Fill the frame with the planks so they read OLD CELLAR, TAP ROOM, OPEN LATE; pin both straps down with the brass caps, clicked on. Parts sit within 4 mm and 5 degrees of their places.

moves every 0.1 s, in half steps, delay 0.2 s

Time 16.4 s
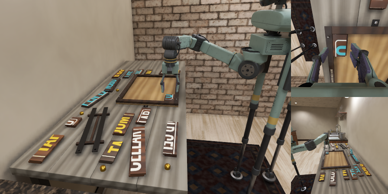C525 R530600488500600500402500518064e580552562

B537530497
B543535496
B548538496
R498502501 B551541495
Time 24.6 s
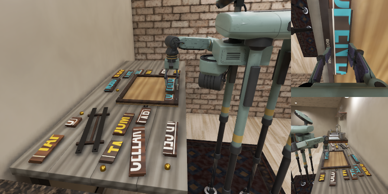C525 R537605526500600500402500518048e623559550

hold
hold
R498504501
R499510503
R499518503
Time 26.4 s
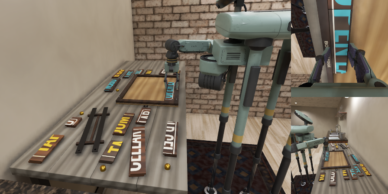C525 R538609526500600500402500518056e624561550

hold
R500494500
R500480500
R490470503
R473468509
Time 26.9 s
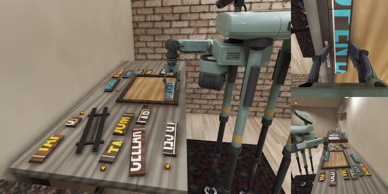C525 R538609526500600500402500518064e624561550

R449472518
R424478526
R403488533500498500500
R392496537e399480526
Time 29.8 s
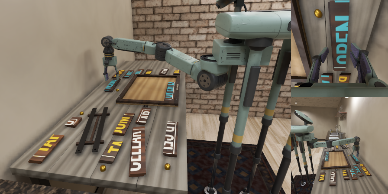C525 R438606560500600500401500513064e525560541

R497528499
R500514500
R500504500
hold
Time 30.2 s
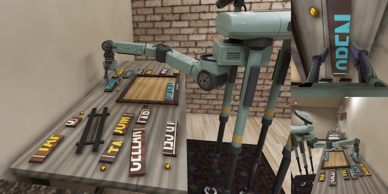C525 R438612559500600499401500512064e526563542

R500498500500500500474
hold
hold
hold
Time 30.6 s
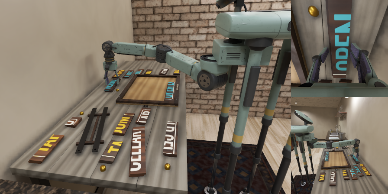C525 R438613559500600499401500512060e526563542

hold
hold
hold
hold
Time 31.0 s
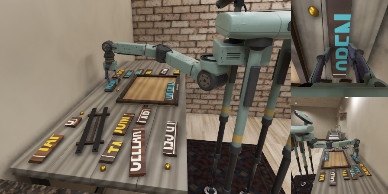C525 R438613559500600499401500512049e526563542

hold
hold
R500480500
R502458499500502500500
R512444492500514500500
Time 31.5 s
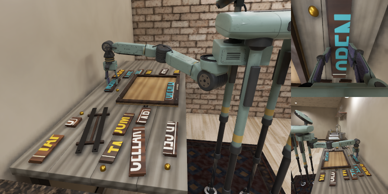C525 R438613559500600499401500512048e526563542

R526448483500530500500
R545460475500548500500
R559474469499562498500
R569486461499576498500
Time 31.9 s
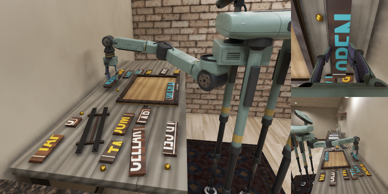C525 R442602557499600500403499526048e532557544

R576496457497584499500
R580500454497586499500
R582500453497588499500
R578500454497586499500
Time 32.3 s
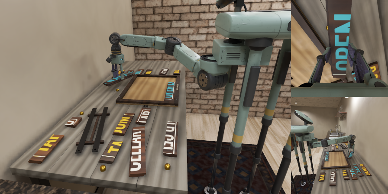C525 R454600550499600501426499567048e544553550

R580500456497588499500e571488517
R580498456497588499500e572490515
R582500453497588499500e567500514
R580498454497588499500e564500511
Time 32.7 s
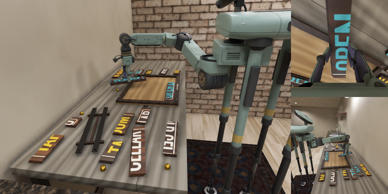C525 R472600539499600501486499599048e563548555

R580500454497588499500e562508512
R578498456497588499500e561504508
R580500454497588499500e563496501
R580500454499588498500e559502500
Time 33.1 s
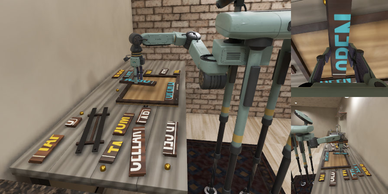C525 R487600531499600500539500592048e574548556

R580500454499588498500e561494495
R578500456497586499500e560500496
R578500456497586499500e563496493
R573504458497580499500e553508496
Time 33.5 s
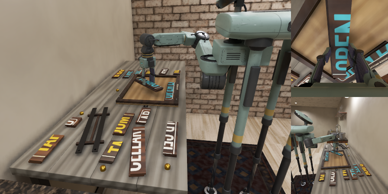C525 R505600521499600501589500545048e590547556

R562508463497568499500e543512497
R544514473497550499500e530508497
R528518483497534499500
R514518491499518498500
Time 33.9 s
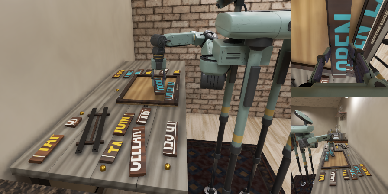C525 R519601513499600500600501493048e600548555

R506516498
R500510500
hold
hold
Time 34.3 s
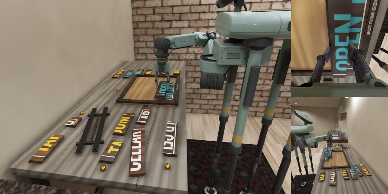C525 R522604511500600500598500481048e601548554

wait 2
R498506501
R498512501500498500500
R500518500
R500518500
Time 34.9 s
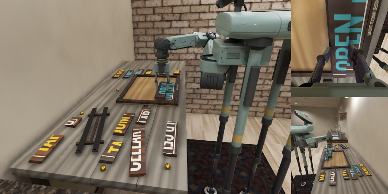C525 R522606511500600500598500482048e601548555

R502514499
R499508498
R501502497
R503500495
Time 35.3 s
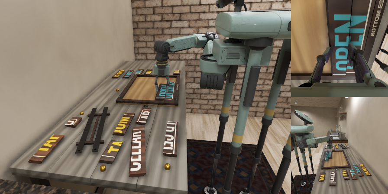C525 R522609511500600500598500483048e601549555

hold
hold
hold
R499500498500500500516
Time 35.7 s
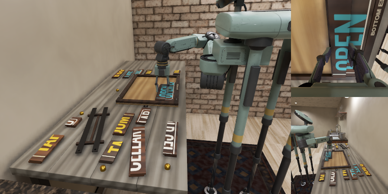C525 R522609511500600500598500482048e601549555

hold
hold
hold
hold
hold
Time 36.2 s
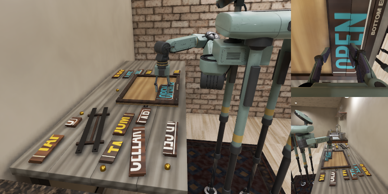C525 R522609510500600500598500482060e601549555

R501490502
R501474502
R500460500
R499456498
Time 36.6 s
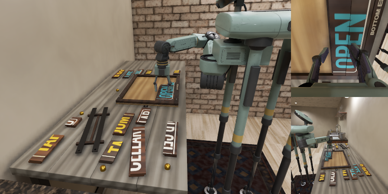C525 R522608511500600500598500482065e601549555

R500466500
hold
R500496500
hold
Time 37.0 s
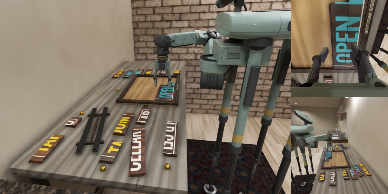C525 R522600510500600500598500482064e602546554

hold
B502502500
B509509500
B519519500
B529528499
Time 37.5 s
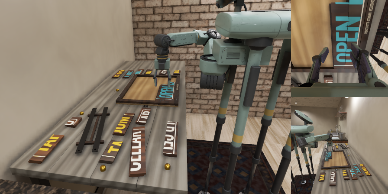C525 R522600510500600500598500482065e601546553

B534534499
B534534499
B530530500
B523522500
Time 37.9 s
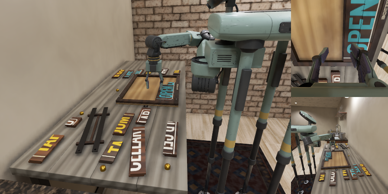C525 R508600501500600500598500482065e590546545

B513513500
hold
hold
hold
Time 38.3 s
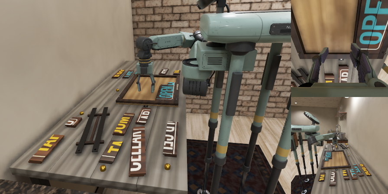C525 R498600494500600500598500482065e578546537

hold
hold
hold
R485500486500486500500
R469500468500470500500
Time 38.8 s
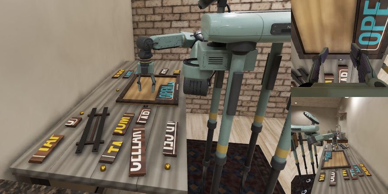C525 R499600494500600500598500482065e578546537

R447502446500452500500
R434502431500438500500
R421500418500426500500
R413500410500416500500
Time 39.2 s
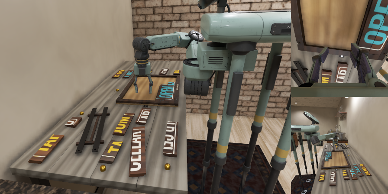C525 R491600486500600500600500507065e561545539

R410502407499414503500e344518478
R411502406499416503500
R409502405499414503500
R409500405499414503500
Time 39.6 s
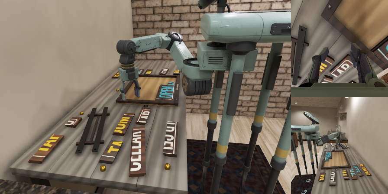C525 R473601468500600500579499562065e528547535

R406500404498412501500
R407502406499412503500
R410502409499416503500
R410500407499414503500
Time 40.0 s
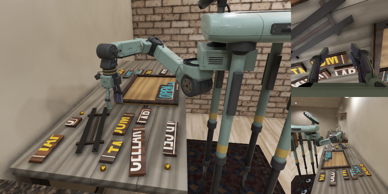C525 R454601448501600500528500596065e502551520

R409500405499414503500
R410502407499414503500
R408502408499414503500
R408502410499414503500
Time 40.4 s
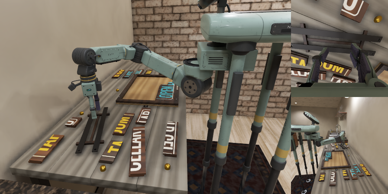C525 R436601428501600500467500594065e483555500

R405500406499412503500
R408502408499414503500
R418506419499424504500
R429510430499434504500
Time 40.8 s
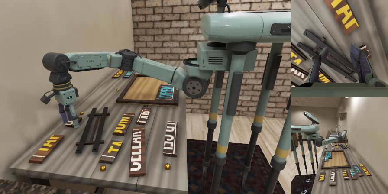C525 R419601411502600500423501563065e474558481

R446512448499450504500
R462516466499468503500
R479516488499484503500
R491514499
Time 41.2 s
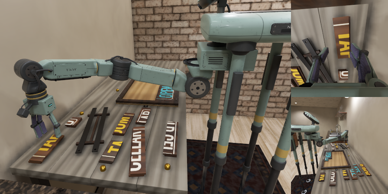C525 R404603395501600500402501518065e470561453

hold
R498504501
R500502500
hold
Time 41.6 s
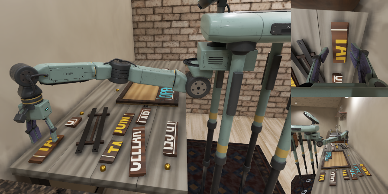C525 R403605394500600500401500514065e470562452

hold
hold
R502520499
R501538497
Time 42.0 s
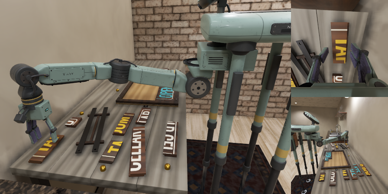C525 R403605394500600500401500514065e470562453

R501542497
R500528500
hold
R498504501
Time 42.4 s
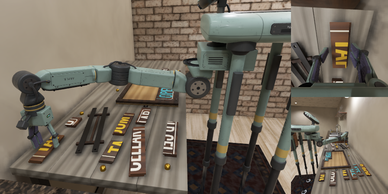C525 R403612394500600500401500514065e469565454

hold
R500500500500500500474
hold
hold
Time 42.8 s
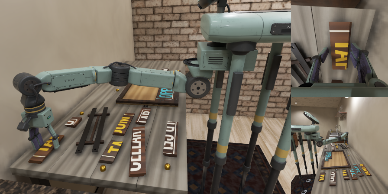C525 R403613394500600500401500514064e469565454

hold
hold
hold
hold
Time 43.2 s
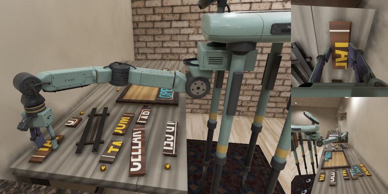C525 R403613394500600499401500514049e469565455

hold
hold
hold
R500480500
R503458501
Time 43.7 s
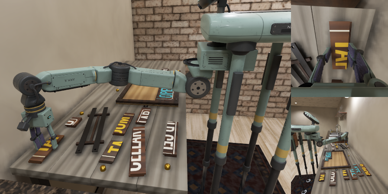C525 R403613394500600499401500514048e469565455

R515444514
R531446530
R551458553
R567472571
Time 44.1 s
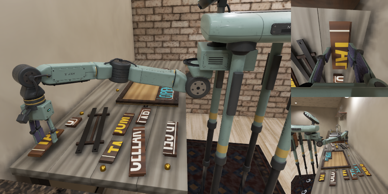C525 R406603397500600500401500514048e470560459

R579488584501502497500
R587496590501502497500e532504626
R590500593e544498625
R591500595e559478620
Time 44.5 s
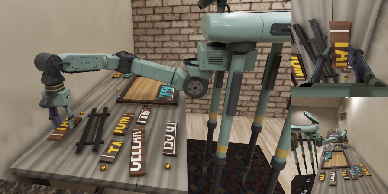C525 R419600410499600500401499515048e473558477

R591500595e567476611
R590500593
R590500593501502496500
R590500593
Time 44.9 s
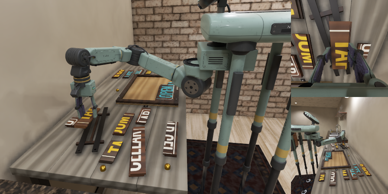C525 R440600432499600500401499515048e488555508

R591500595499502498500
R591500595
R591500595e613496577
R591500595e624486567
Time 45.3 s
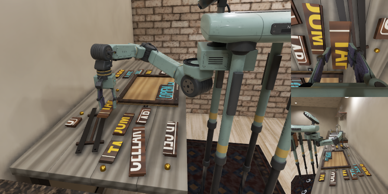C525 R458600451499600500401499516048e506557527

R590500593501502497500
R593500594e638502551
R590500593e649498539
R593500594e663492526
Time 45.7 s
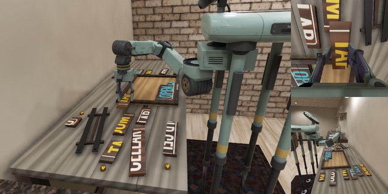C525 R477600471499600500401499517048e533557540

R590500593e661502512
R588500592501502497500e660500495
R582504585e650504484
R572510576e634502474
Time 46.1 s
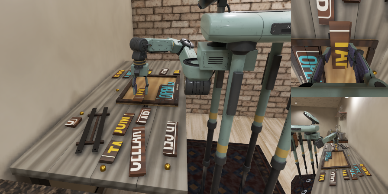C525 R493600487499600500401499517048e558556543

R551516553499500498500e598496473
R534518535e567498479
R516518518
R504514507
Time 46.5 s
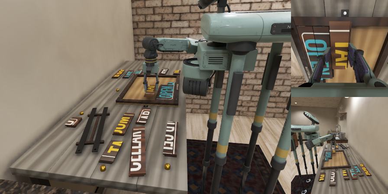C525 R507603502500600500402500518048e589557538

R501510502
R500504500
hold
hold
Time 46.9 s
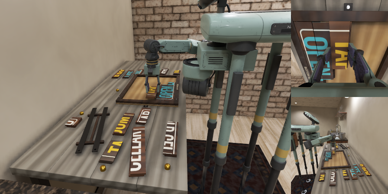C525 R508605503500600500402500518048e590558538

hold
R500506500
R500512500
R500518500
R500518500
R500514500
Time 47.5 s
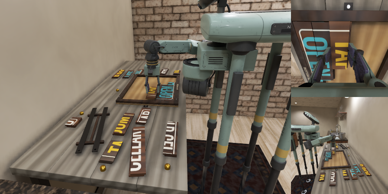C525 R508607503500600500402500518048e590559538

R500508500
R501504497
R503502495
hold
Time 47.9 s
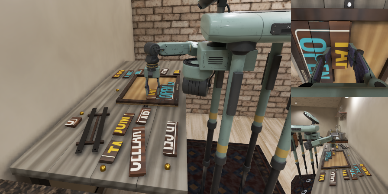C525 R508609503500600500402500518048e590560538

hold
hold
R500500500500500500516
hold
hold
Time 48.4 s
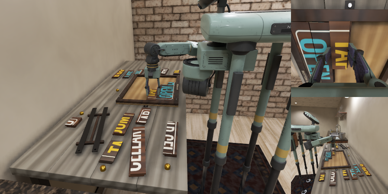C525 R508609502500600500402500518048e590560538

hold
hold
hold
R500492500
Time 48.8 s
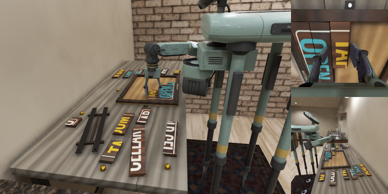C525 R508609502500600500402500518064e590560538

R500480500
R495470491
R485468473
R471470448
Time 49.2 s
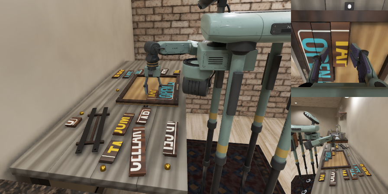C525 R508607502500600500402500518064e590559538

R457480425
R447488408
R444496396e370464508
R441500389498502501500e341494507
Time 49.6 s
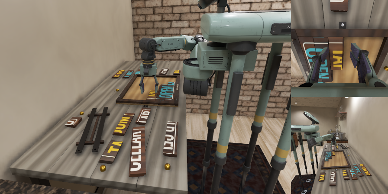C525 R501601490500600501402500518064e579551539

R442502384e333502497
R443500382e328506479
R447500380e332508461
R449500380e342508445
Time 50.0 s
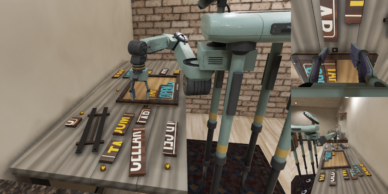C525 R489601467500600500402500519064e548547539

R451502379e354506431
R455500378e363508420
R457500379499502503500e381502410
R461500376e382518401
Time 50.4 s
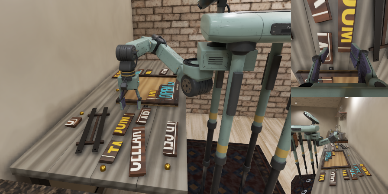C525 R479601442501600501402501519064e515547528

R463502377e400514397
R466502374498500501500
R470502373
R476502380
